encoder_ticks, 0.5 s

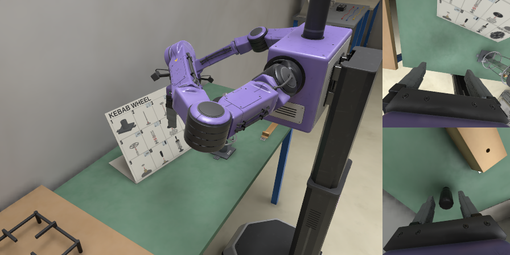R joints 79 18 64 48 -57 -72 -12, 619 -192 61, 0 0 -100, -87 49 0, 58. L joints 135 88 54 138 -43 -117 -91, 345 300 327, 0 0 -100, 0 -100 0, 94. Torso joints 813. Base. Camera -180 1020 865, 47 -69 -55, -83 -56 0
2952,2257,2774,2598,1398,1226,1915,58,3587,3049,2664,3614,1562,718,1012,94,813,0,0,2048

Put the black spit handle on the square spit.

2949,2255,2775,2595,1396,1229,1914,18,3588,3049,2665,3613,1564,716,1013,94,813,0,0,2048
